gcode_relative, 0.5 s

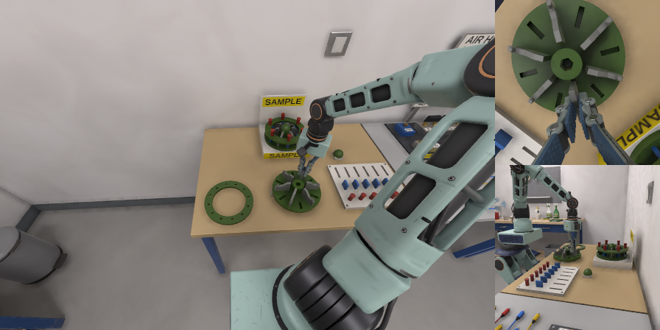R 449 -119 876, 0 0 -100, 51 86 0, 7. Base. Camera -3 130 1462, 65 -4 -76, -6 -100 0

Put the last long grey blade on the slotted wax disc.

G91 G1 X-0.9 Y-0.2 Z-18.2 A0.0 B-0.2 C-0.3 S0.0
